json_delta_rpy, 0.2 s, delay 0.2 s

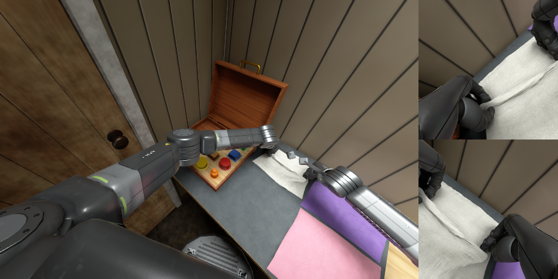R 489 -280 834, 7 11 -99, 94 -34 3, 0, tips 6 55 118, 21 42 122, 5 73 124, -12 66 121, -27 58 110. L 566 -130 834, 1 -1 -100, -84 54 -2, 1, tips 15 -40 121, 18 -53 124, 4 -58 122, -13 -55 122, -28 -57 110. Base. Head 18 48. Camera 71 23 1429, 63 21 -75, 31 -95 -1

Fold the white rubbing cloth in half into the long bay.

{"right": {"position": {"x": 0.3, "y": 0.0, "z": -0.4}}, "left": {"grip": 0.00, "thumb": {"thumb_x": -0.6, "thumb_y": -2.7, "thumb_z": -0.8}, "index": {"index_x": -0.2, "index_y": 1.2, "index_z": -0.2}, "middle": {"middle_x": 0.0, "middle_y": 1.6, "middle_z": 0.2}, "ring": {"ring_x": 0.0, "ring_y": 1.1, "ring_z": 0.0}, "little": {"little_x": -0.1, "little_y": 1.1, "little_z": 0.0}}}
